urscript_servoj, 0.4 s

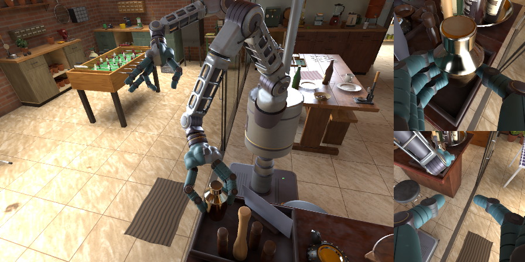R joints -33 50 7 68 36 65 -1, 564 478 383, -35 74 -58, 91 42 0, 67, tips 0 -49 232, 37 164 207, 0 46 234, -37 164 207. L joints 43 22 -9 118 85 -60 59, 216 880 103, -45 70 -55, 84 54 -1, 76, tips 0 52 231, 37 -49 235, 0 -52 235, -37 -41 233. Torso joints 232. Camera 97 1381 805, 26 -77 -58, -96 -28 -6
servoj([-0.5719, 0.8737, 0.1149, 1.1882, 0.6311, 1.1372, -0.0115]) # right
rq_move(170) # right
set_thumb([0.000, -0.049, 0.232]) # right
set_index([0.037, 0.164, 0.207]) # right
set_middle([0.000, 0.046, 0.234]) # right
set_ring([-0.037, 0.164, 0.207]) # right
servoj([0.7521, 0.3758, -0.1597, 2.0533, 1.4813, -1.0495, 1.0239]) # left
rq_move(158) # left
set_thumb([0.000, 0.052, 0.231]) # left
set_index([0.037, -0.049, 0.235]) # left
set_middle([0.000, -0.052, 0.235]) # left
set_ring([-0.037, -0.041, 0.233]) # left
set_torso([0.232])

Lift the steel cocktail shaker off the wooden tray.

servoj([-0.6052, 0.8638, 0.1312, 1.2228, 0.6321, 1.1122, -0.0026]) # right
set_middle([0.000, 0.047, 0.234]) # right
servoj([0.7445, 0.1203, -0.1756, 2.1894, 1.3516, -0.9402, 0.8558]) # left
rq_move(177) # left
set_thumb([0.000, 0.022, 0.223]) # left
set_index([0.037, -0.030, 0.231]) # left
set_middle([0.000, -0.030, 0.230]) # left
set_ring([-0.037, -0.032, 0.231]) # left
